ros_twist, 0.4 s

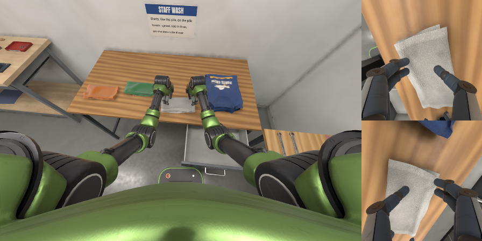R 660 -87 895, -13 -6 -99, -91 -39 14, 50, tips 0 -34 145, 12 33 146, -12 33 146. L 668 93 893, -13 5 -99, 91 -39 -14, 49, tips 0 34 146, 12 -33 147, -12 -32 147. Base. Head 0 63. Camera 101 -1 1663, 45 0 -89, 0 -100 0

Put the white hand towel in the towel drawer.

right_twist: {linear: {x: 0.001, y: 0.001, z: 0.000}, angular: {x: 0.00, y: 0.00, z: 0.00}}
right_gripper: {position: 0.050}
right_thumb: {thumb_x: 0.000, thumb_y: 0.000, thumb_z: 0.000}
right_index: {index_x: 0.000, index_y: 0.000, index_z: 0.000}
right_middle: {middle_x: 0.000, middle_y: 0.000, middle_z: 0.000}
left_twist: {linear: {x: -0.001, y: -0.001, z: -0.001}, angular: {x: 0.02, y: 0.01, z: 0.00}}
left_gripper: {position: 0.050}
left_thumb: {thumb_x: 0.000, thumb_y: 0.000, thumb_z: 0.000}
left_index: {index_x: 0.000, index_y: 0.000, index_z: 0.000}
left_middle: {middle_x: 0.000, middle_y: 0.000, middle_z: 0.000}
cmd_vel: {linear: {x: 0.138, y: 0.002}, angular: {z: 0.071}}
head: {pan: 0.00, tilt: 0.00}
